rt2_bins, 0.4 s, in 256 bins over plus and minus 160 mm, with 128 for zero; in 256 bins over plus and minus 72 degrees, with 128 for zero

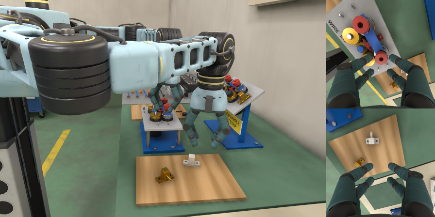R 496 -290 136, 1 1 -100, 94 -35 0, 31, tips 19 -23 131, 19 24 131, -19 23 131, -19 -23 131. L 436 -55 141, -1 0 -100, 87 -50 -1, 34, tips 19 25 131, 19 -25 131, -19 -23 130, -19 23 130. Base. Camera 308 -759 392, 16 93 -34, 99 -16 3

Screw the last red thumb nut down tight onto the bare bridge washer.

0 128 128 128 128 128 128 185 128 128 128 128 128 128 128 128 128 128 128 128 140 129 128 128 128 217 178 128 128 128 128 128 128 128 128 128 128 129 128 128 128 128
